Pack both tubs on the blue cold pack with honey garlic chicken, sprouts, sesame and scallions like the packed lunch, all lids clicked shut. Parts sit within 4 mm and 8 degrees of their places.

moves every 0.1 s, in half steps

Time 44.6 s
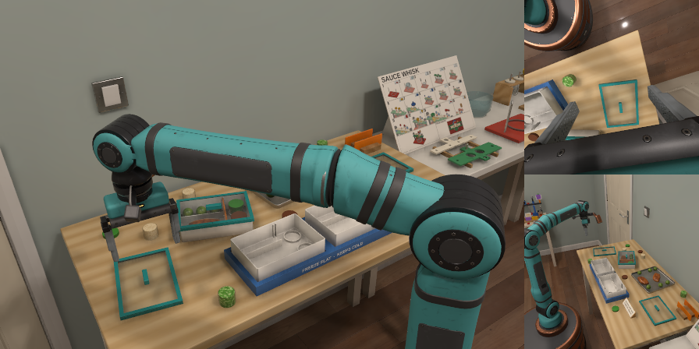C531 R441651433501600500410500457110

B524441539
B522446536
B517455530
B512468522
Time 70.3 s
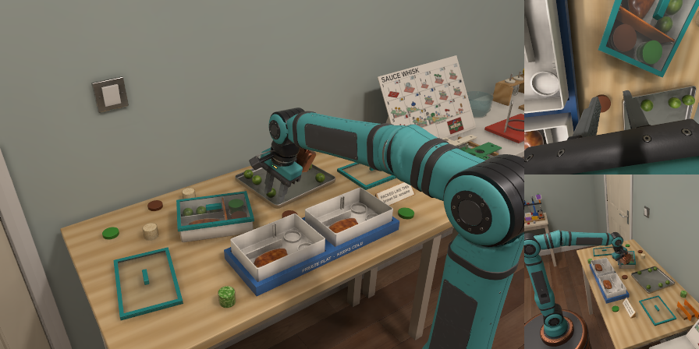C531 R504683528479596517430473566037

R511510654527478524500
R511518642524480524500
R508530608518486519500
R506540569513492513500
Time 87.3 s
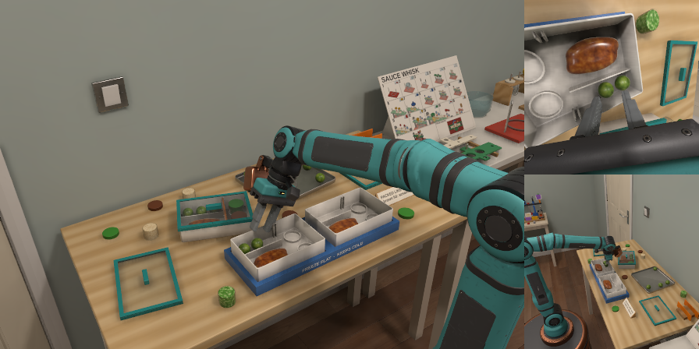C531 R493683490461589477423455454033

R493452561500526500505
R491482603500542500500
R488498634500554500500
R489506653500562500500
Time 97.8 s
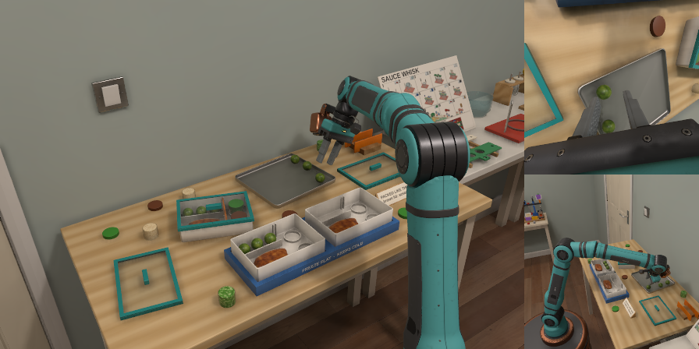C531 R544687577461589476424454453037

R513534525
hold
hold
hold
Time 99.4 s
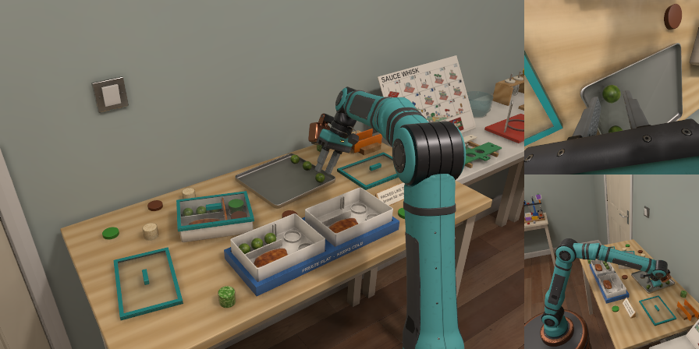C531 R542696577461589476424454453037

R486528489
R491514495
hold
R499498497
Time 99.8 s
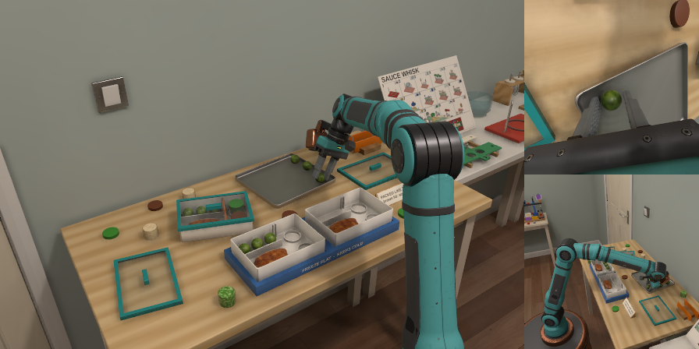C531 R541700576461589476424454453037

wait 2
R499496497501500498497
R499496497501500498496
hold
R499498497500500500497
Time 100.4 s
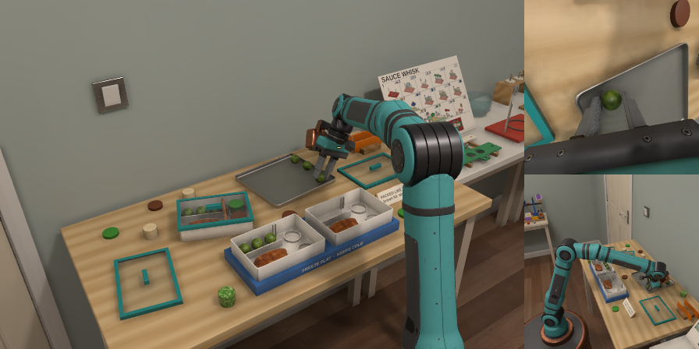C531 R541700576462589476424455453033

hold
hold
hold
hold
hold
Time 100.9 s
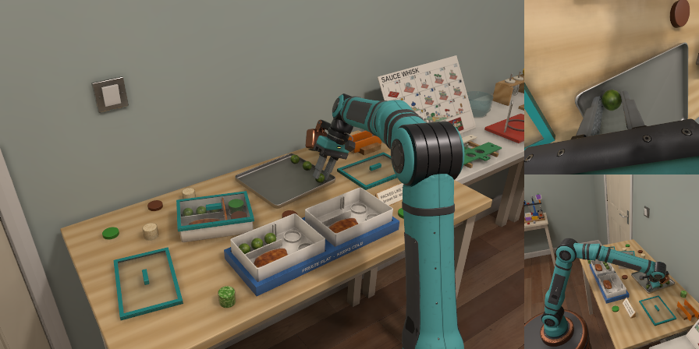C531 R541700576462589476424455453030

R499498497500500500497
R499498497500500500496
R499498497500500500509
R501498498500500500497
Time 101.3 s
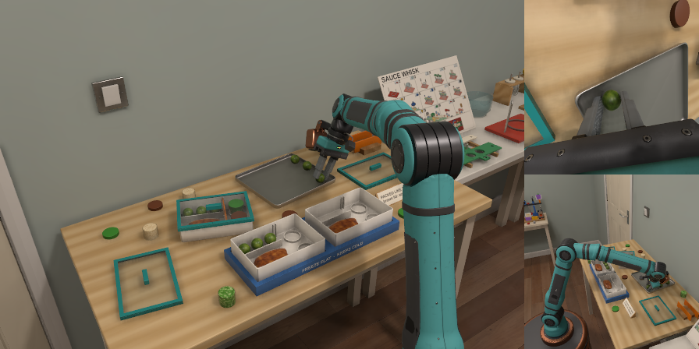C531 R541700576462589476424455453029

hold
hold
R499496497500500500496
R499496497500500500509
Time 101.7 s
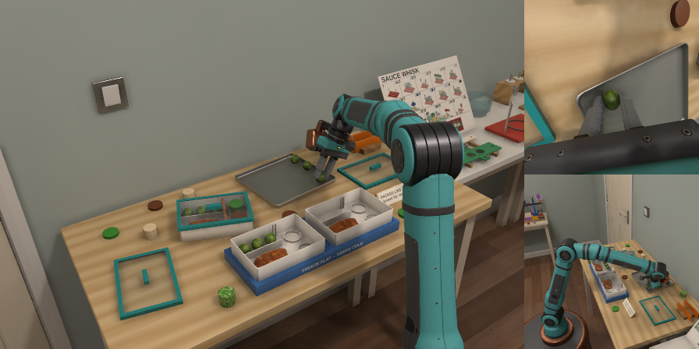C531 R541700576461589476424455453026

R499496497500500500497
R499496497501500498509
hold
hold
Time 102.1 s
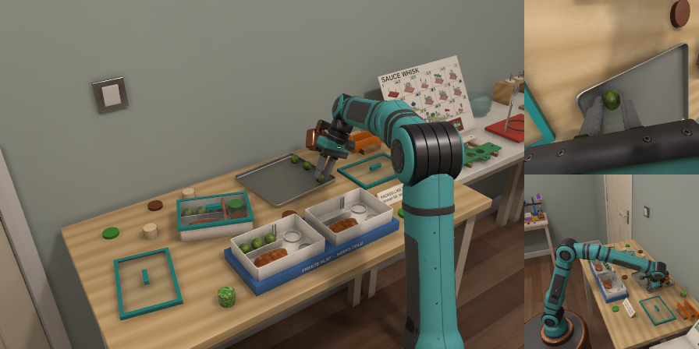C531 R541700576462589476424455453026

hold
R499474494
R497448486
R493418458
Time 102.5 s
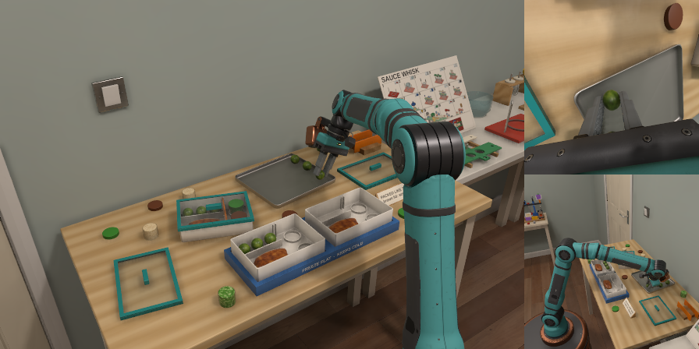C531 R540695575462589476424455453026

R491408427
R487414391
R484432370
R480456356499500502500
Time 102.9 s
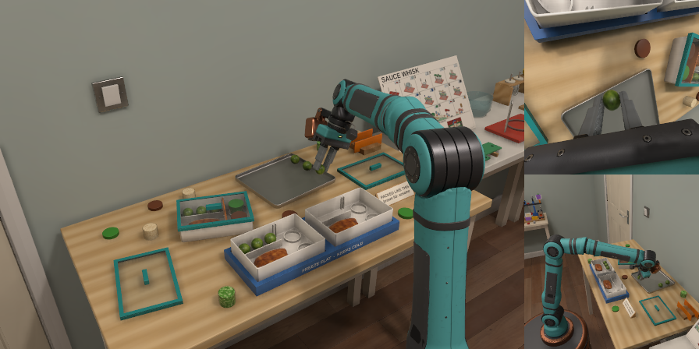C531 R538682557462590477424455453026

R481470352
R482482350
R482486350
R481494355500500500500
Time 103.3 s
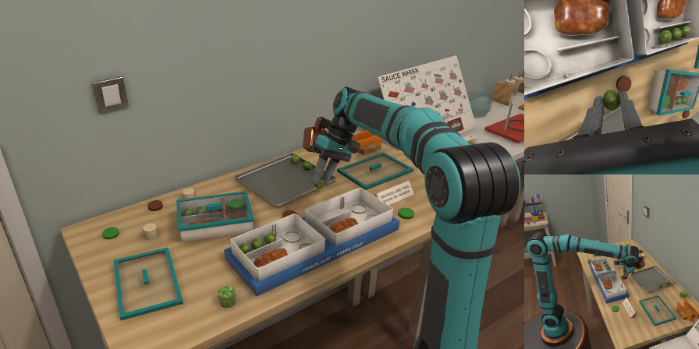C531 R535679531462589476424455453026

R484496366
R487506396
R492510429
R496512465
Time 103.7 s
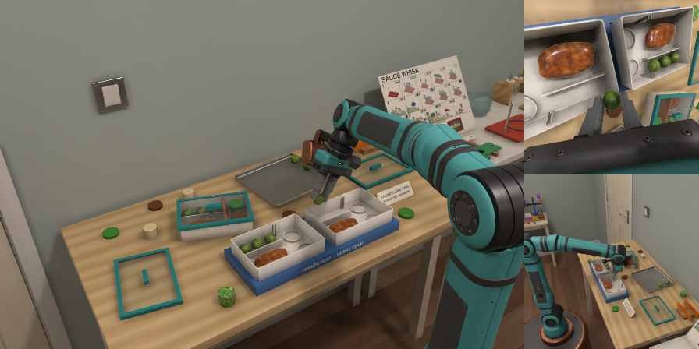C531 R533680514462589477424455453026

hold
R500500496
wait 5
R501498498
hold
hold
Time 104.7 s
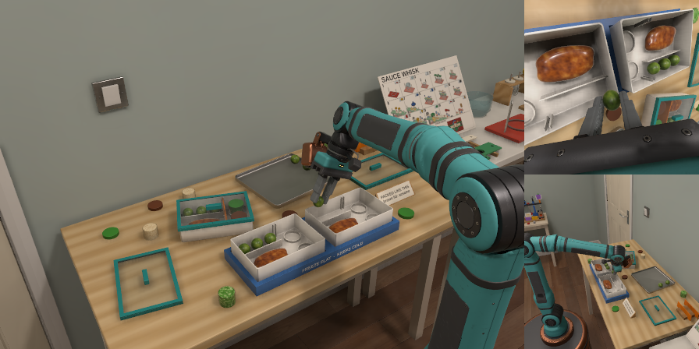C531 R533681514462589476424455453026

R501522498
R500548500
R498570499
R499572497
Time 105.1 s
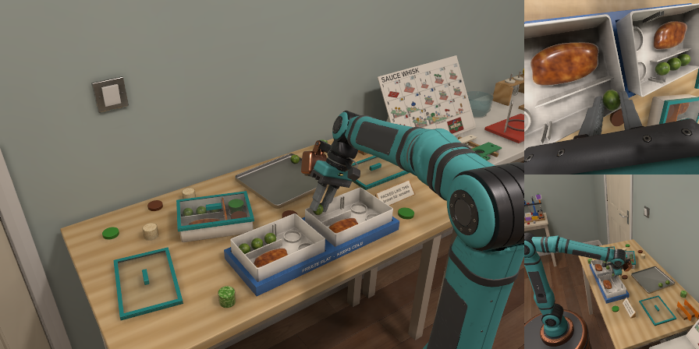C531 R532689514461589476424455454026

R500556496
R502536497
hold
hold
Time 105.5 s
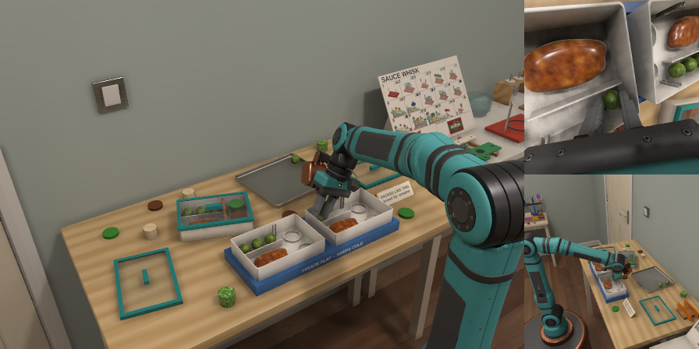C531 R533695514461589476424455454026

hold
R501498498
hold
R501498498500500500510
R501498498500500500506
hold
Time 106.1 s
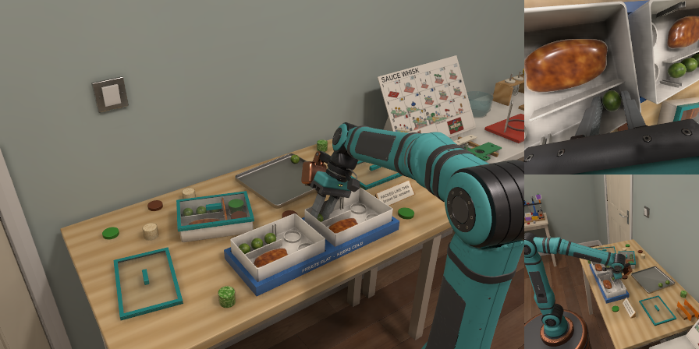C531 R533696514461589476424455454032

hold
hold
hold
R508474502
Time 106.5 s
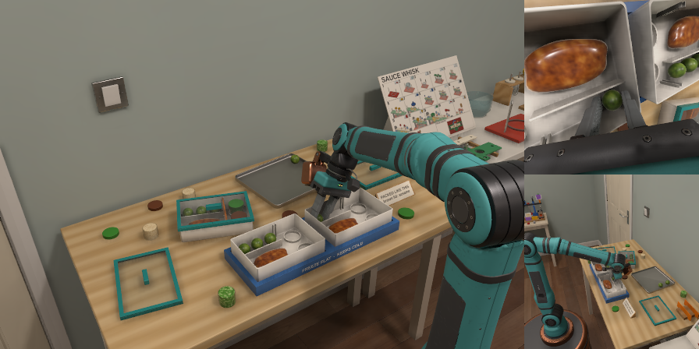C531 R533695514461589476424455454032

R512448507
R514418508
R506410509500504500500
R502426527500514500500
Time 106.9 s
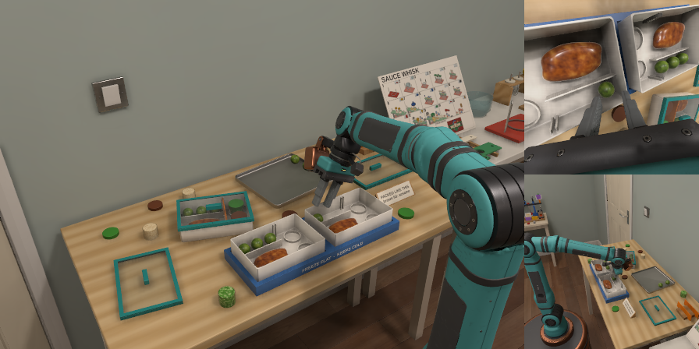C531 R535683515461589477423455454032

R500452558500530500505
R499482601500548500500
R499498632500564500500
R500508652502574501500
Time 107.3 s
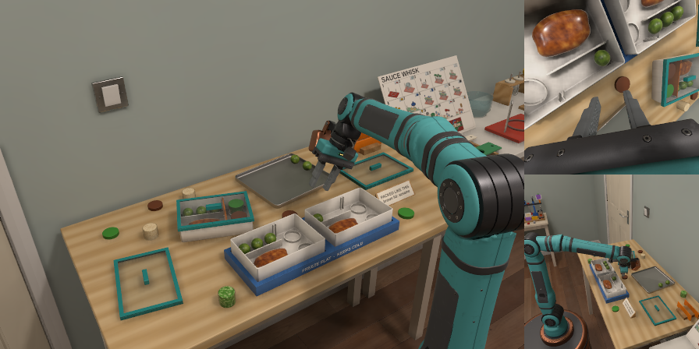C531 R534679533457589488413455478037

R501510657502578501500
R502510659502578502500
R502510661502578500500
R502510662502578500500
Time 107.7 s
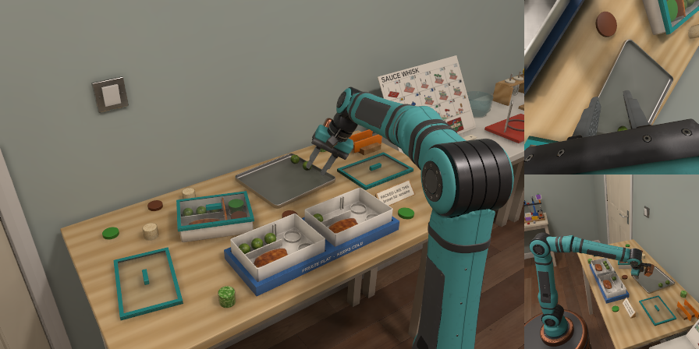C531 R535681560456589509413455519037

R504510659502578500500
R505514654502576501500
R504522643503572501500
R504534607504554500500
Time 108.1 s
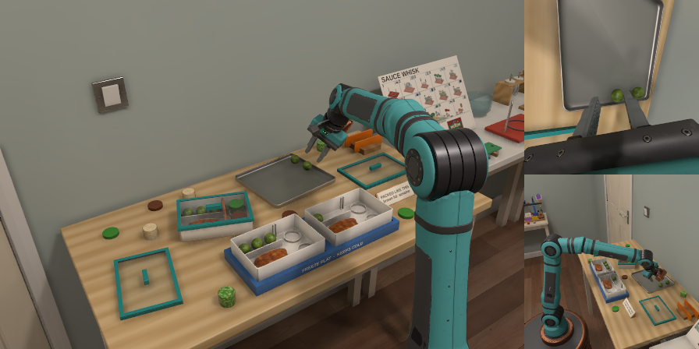C531 R536685587464589527429455554037

R501542568502534499500
R500532528502516499500
hold
hold
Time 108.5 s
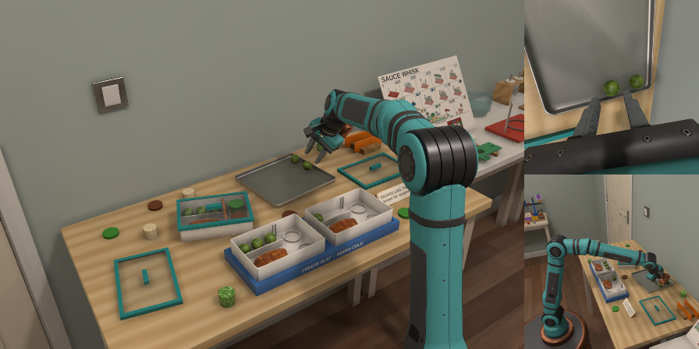C531 R536690593467589531435455562037

hold
hold
R494512503
R488528508503500500500
R483544514
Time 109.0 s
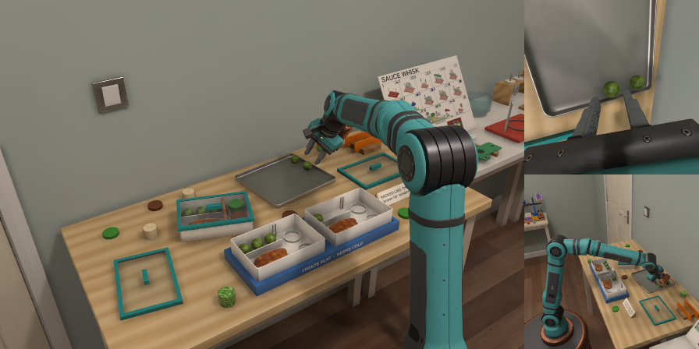C531 R535692593467589531435455561037

R481546515
R484536512
R488526508
R493514504
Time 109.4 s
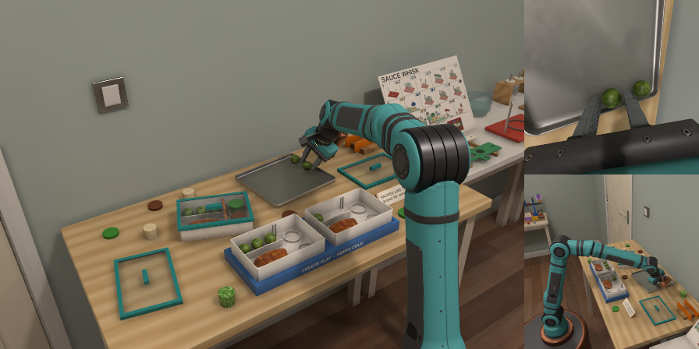C531 R532699596467589532435454561037

hold
hold
hold
R500496497500500500497
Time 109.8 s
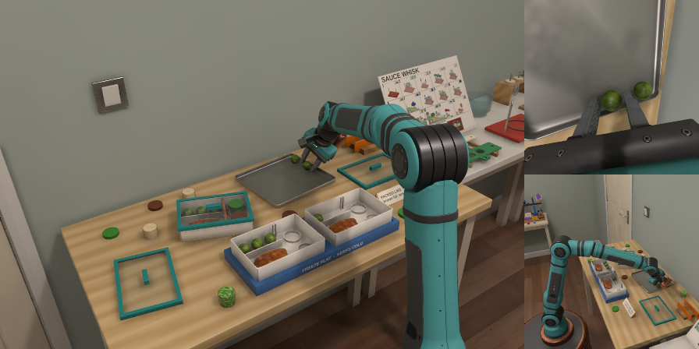C531 R532700596467589532435454561037

hold
R500496497500500500497
hold
R500498497500500500497
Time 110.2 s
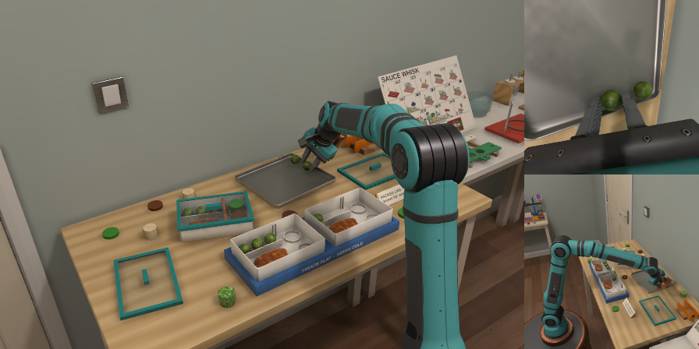C531 R532700596467589532435454561031

hold
hold
hold
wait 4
R499468493500498500500
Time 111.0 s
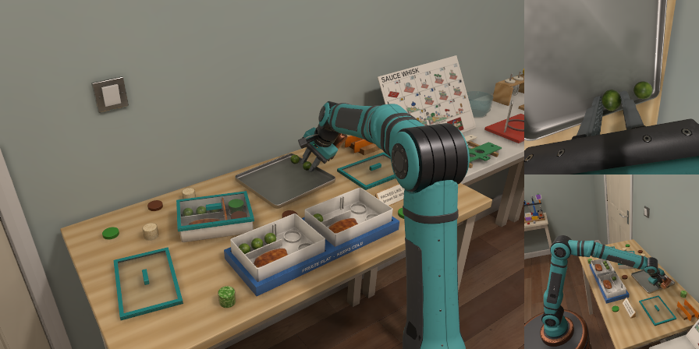C531 R532700596467589532435454561029

R501436480500492500500
R503406442500474500500
R509400400500454500500
R512416361500434500500
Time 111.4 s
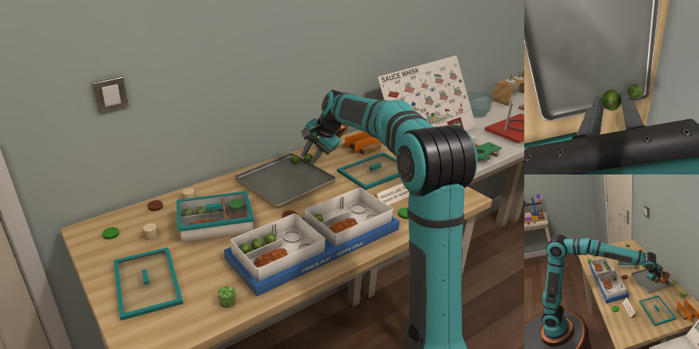C531 R533688589464589527428455553029

R514438339500422500500
R516462326500416500500
R516476321499414498500
R519486317498412499500
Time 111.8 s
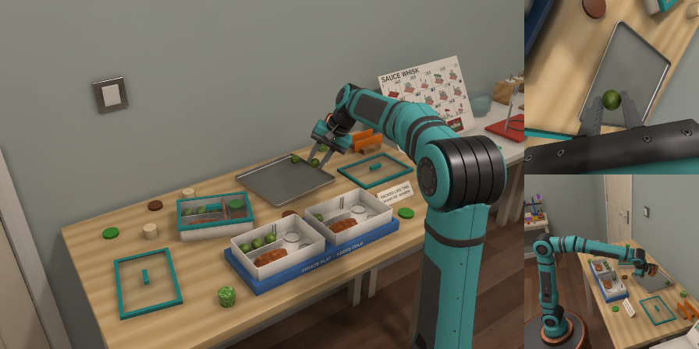C531 R535680561455589509412454514029

R520492317498412498500
R521498321498414500500
R521500331498420500500
R519508367498436500500
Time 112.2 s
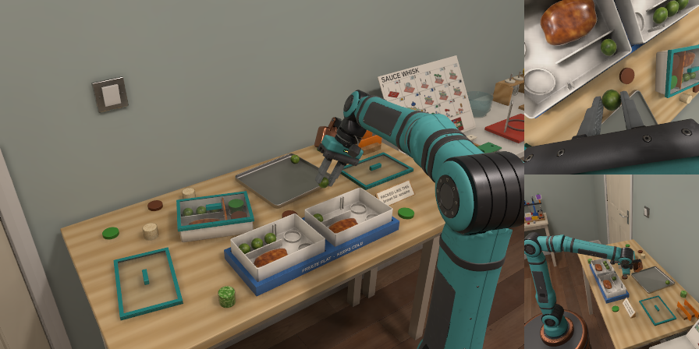C531 R539679531457589486416455470029

R514512407498454499500
R508512451498474499500
R503508479
hold
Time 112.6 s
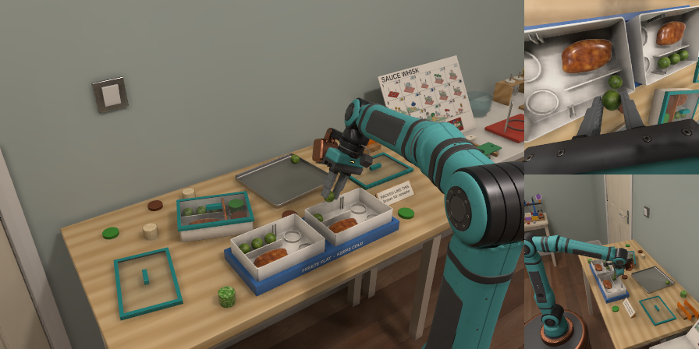C531 R540681519461589477424455453029

hold
hold
R499522497
R499546494498500499500
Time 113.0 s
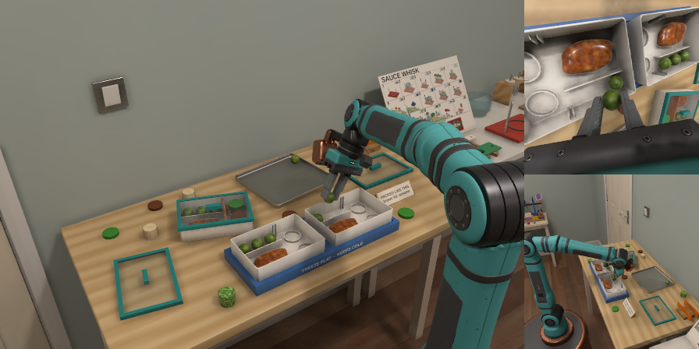C531 R540683519461589477424455453029

R498568496
R499570497
R501554498
R501536498
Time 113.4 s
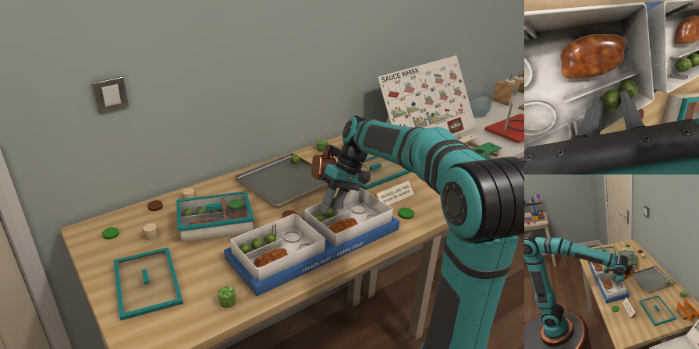C531 R540694519462589476424455454029

hold
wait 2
R501498498
hold
R501498498500500500504
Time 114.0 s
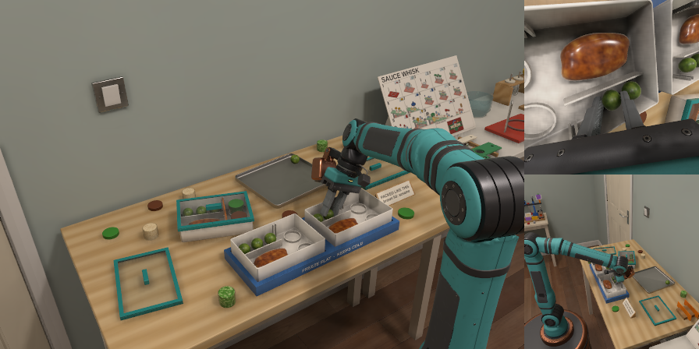C531 R540696519462589476424455454029

hold
hold
hold
hold
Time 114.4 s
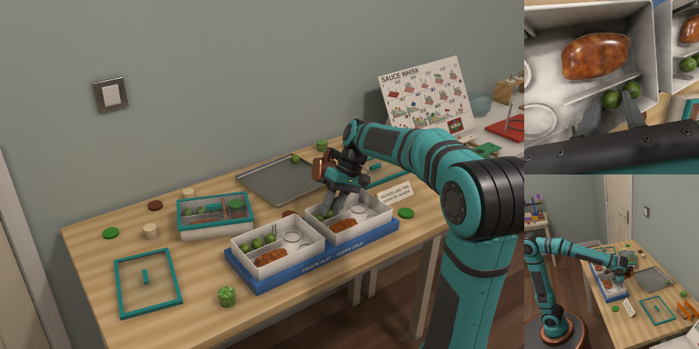C531 R540695519462589476424455454033

R508472502
R513444506
R514414508502502501500
R504408512500506500500
